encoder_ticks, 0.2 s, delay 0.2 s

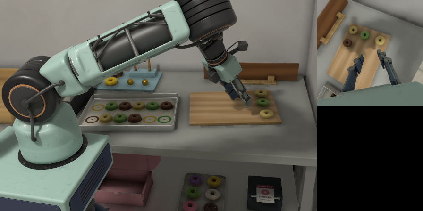R joints 82 66 67 107 -104 51 -103, 525 -361 83, 37 -33 -87, -68 -74 -1, 52. Torso joints 386. Camera -559 -437 664, 83 27 -49, 26 -96 -8
2979,2796,2814,3270,868,2624,877,52,386

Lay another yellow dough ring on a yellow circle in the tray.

2984,2844,2790,3142,896,2579,744,52,385
